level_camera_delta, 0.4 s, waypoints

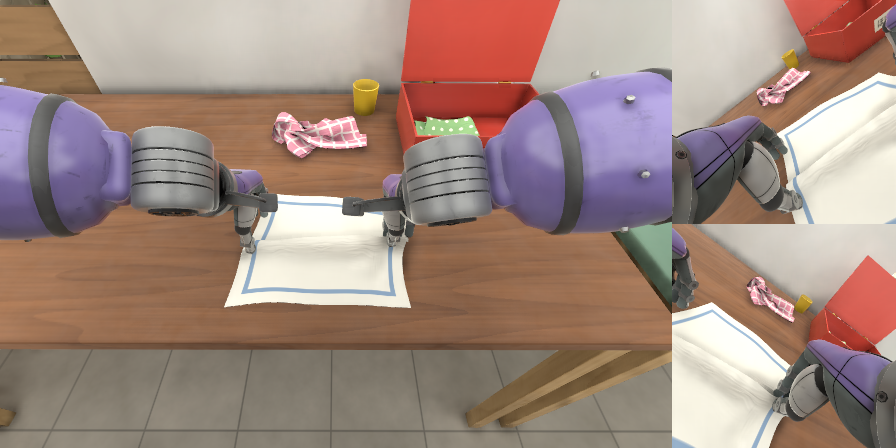R 87 381 318, 0 100 0, 4 0 100, 0, tips 15 33 125, 21 47 124, 4 48 125, -13 47 121. L -129 382 329, 0 100 0, -4 0 -100, 59, tips 15 -9 124, 21 -83 126, 4 -83 125, -13 -81 122. Base. Head 0 49. Camera 426, 0 75 66, 100 0 0

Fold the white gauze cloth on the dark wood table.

R500500500500500500501t501515496i499493497m500497498r500500500 L504502500500500500502t500500500i500499500m500499500r500496499 B500500500
